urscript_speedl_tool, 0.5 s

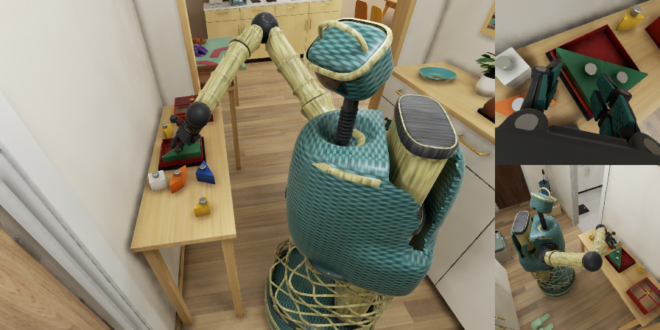R -314 637 903, -50 78 37, 59 0 81, 56. Base. Camera 775, -3 65 76, 100 5 0

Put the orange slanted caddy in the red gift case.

speedl(in_tool([-0.060, -0.116, -0.036, 0.40, 0.00, -0.52]), a=5)
rq_move(127)
set_base([0.000, 0.000, 0.000])
